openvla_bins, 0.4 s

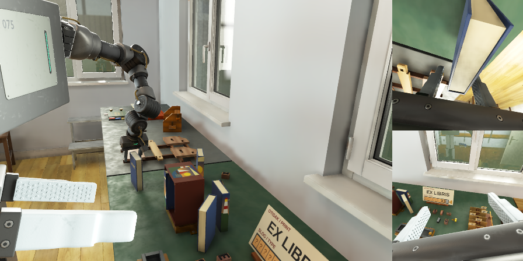R -89 68 255, 83 16 54, 54 2 -84, 110. L -283 121 1268, -20 75 63, -89 12 -43, 52. Camera 611, 2 -96 -29

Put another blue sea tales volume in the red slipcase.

128 128 128 128 128 128 255 128 128 128 129 128 129 28
